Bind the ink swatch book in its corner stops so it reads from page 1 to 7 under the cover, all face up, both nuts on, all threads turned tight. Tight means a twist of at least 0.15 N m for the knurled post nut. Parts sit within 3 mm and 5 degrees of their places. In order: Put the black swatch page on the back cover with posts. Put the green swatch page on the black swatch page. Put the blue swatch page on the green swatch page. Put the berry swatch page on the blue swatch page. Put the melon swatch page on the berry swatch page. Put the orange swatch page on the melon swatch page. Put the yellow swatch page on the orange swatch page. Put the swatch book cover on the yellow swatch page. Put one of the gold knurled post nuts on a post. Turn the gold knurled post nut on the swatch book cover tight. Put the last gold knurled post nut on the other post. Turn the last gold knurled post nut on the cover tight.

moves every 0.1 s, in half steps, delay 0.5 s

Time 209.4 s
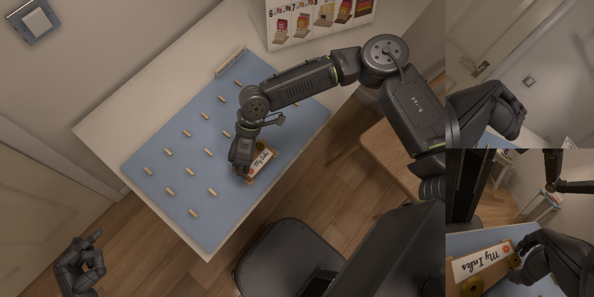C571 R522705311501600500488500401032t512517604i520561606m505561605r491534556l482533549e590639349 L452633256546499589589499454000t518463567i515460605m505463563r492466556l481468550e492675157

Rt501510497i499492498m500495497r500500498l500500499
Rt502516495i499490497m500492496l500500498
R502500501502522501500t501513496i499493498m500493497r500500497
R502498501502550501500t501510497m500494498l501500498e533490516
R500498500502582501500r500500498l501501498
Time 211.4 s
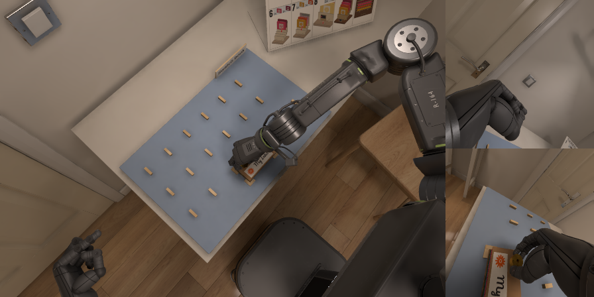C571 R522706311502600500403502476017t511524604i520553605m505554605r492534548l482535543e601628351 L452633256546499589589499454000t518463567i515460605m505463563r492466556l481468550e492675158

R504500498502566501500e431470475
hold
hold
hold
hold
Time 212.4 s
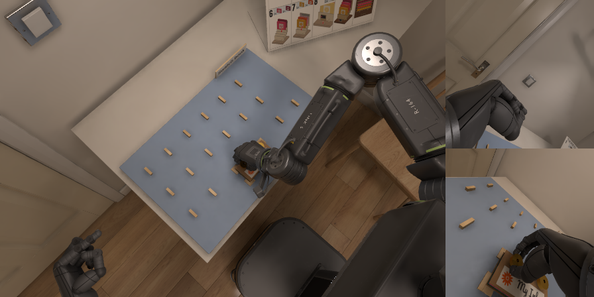C571 R522706311500600499429500570017t512524604i520553605m505554605r492536547l482535542e586634347 L452633256546499589589499454000t518463567i515460605m505463563r492466556l481468550e492675157

R502488501500432500500t500498500i500502500m500502500e552474517
R502492504500400500500t500498500i500503500m500502500e573476523
R500494503500378500500t500494500i500507500m500505500r500499501l500500502
R500494503500372500500m500505500r500498505l500499502e565466514
R499494502499388502500t500497500r500499504l501498505e539470505
R497494500498410503500r500499506l500499503
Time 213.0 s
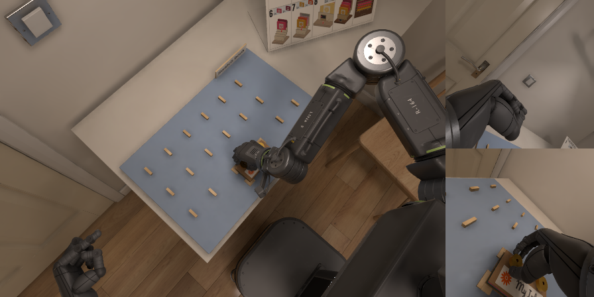C571 R522705310500600500424500565021t512522604i520555605m505556605r492536547l482535542e586630347 L452633256546499589589499454000t518463567i515460605m505463563r492466556l481468550e492675157

R498494499498428503500l500500502
R500496500499436502500r500500504l500500501e470440477
R499496502500436503500r500500502l500500501e486494495
R497498500500430503500l500500501e518564519
R501498498499424502500l500500501
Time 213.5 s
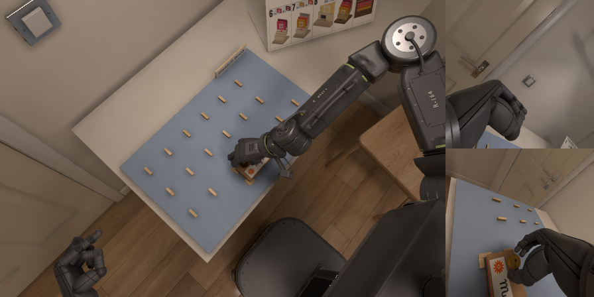C571 R522705311502600501400502494032t512516604i520561605m505561605r492534550l482533545e598625350 L452633256546499589589499454000t518463567i515460605m505463563r492466556l481468550e492675158

R507500498497412500500l501500502
R508498499497396500500
R508500499497380500500
R506502499497368500500e427550480
R504504501497374500500t501504500i499495500m500495500
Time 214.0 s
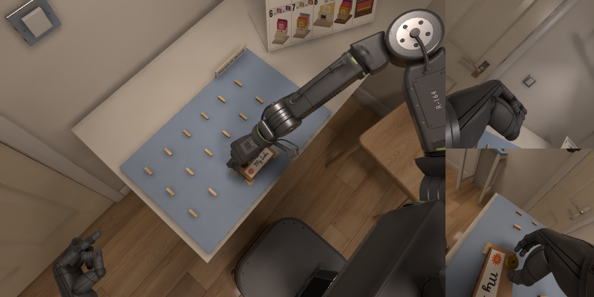C571 R521704311501600501415501448033t512516604i520562605m505562605r492534555l482533548e597620349 L452633256546499589589499454000t518463567i515460605m505463563r492466556l481468550e492675158

R503508500499398502500t501505500i499494500e422514470
R503508500499430502500i500494500m500495500
R504508498500462500500t500504500m500495500
Rt500504500i500500499m500496500
Ri500501500m500499500
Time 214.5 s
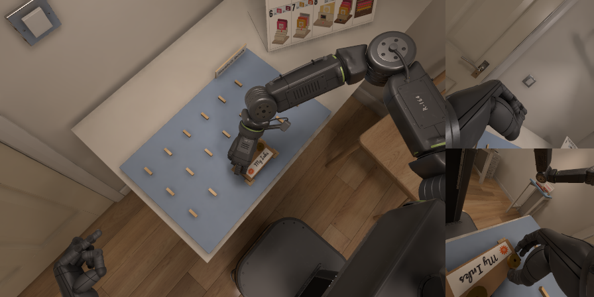C571 R522704311501600500472501404033t512516604i520562605m505562605r492534555l482533550e594638350 L452633256546499589589499454000t518463567i515460605m505463563r492466556l481468550e492675157

Ri500498499m500499499
Rt500509498i499493499m500495498r500500498l500500499
R503498500502502501500t501515496i499491498m500492497l500500498
R502498501502524501500t501515495r500500497
R502498501502552501500t501511497i499495499m499494498l500500498
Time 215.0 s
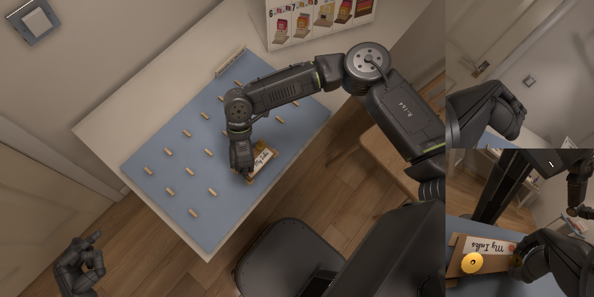C571 R522706311500600499521499402021t513522604i520555605m505555606r492534555l482533550e583641346 L452633256546499589589499454000t518463567i515460605m505463563r492466556l481468550e492675157

R502498501500584500500r500500498l501500498e557488524
R502498501500604500500r500500498
R500498500500616500500t501512496i499494498m500493497r500500498l500500498e570462524 Le500498500
R498498499499620502500t501514496i499493498m500492497r500500498
R498498499499610502500t501515495i499492497r500500498l500500498e536430505
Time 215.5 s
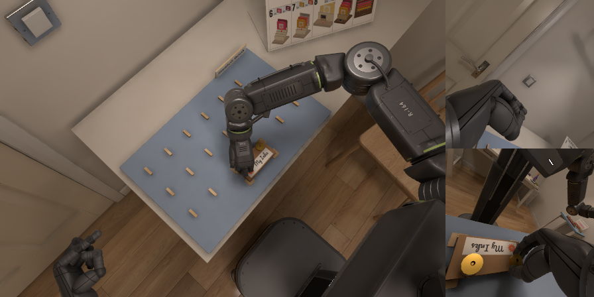C571 R522706311500600500515500401017t513524604i520553605m506554605r492534553l482533548e584641346 L452633256546499589589499454000t518463567i515460605m505463563r492466556l481468550e492675157

R498498499498594503500r500500498
R500498500499580502500i499493498r500501498l500501499
R503498500499572502500l500501499e475412476
R504498498498566499500e495460491
R504500495497564500500
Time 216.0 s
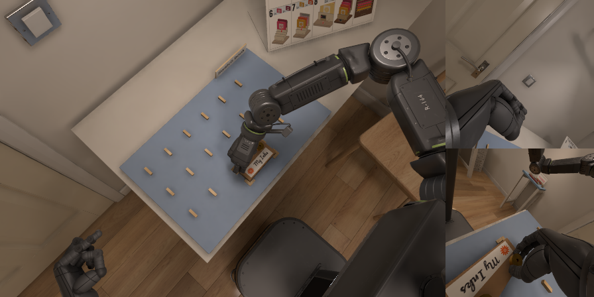C571 R521706311501600501444502417017t513524604i520553605m505554605r492534550l482533545e596635351 L452633256546499589589499454000t518463567i515460605m505463563r492466556l481468550e492675157

R503500500499566502500t500514496i499494498m500493497r499501499l500501499
R502500501500580503500t501511497i499496499m500495498
R503500502502598501500t502512497m500494498
R502500501502612501500t502514496i499494498m500493497r500501500
R502500501502622501500t502516495i499493498m500492497e446550491
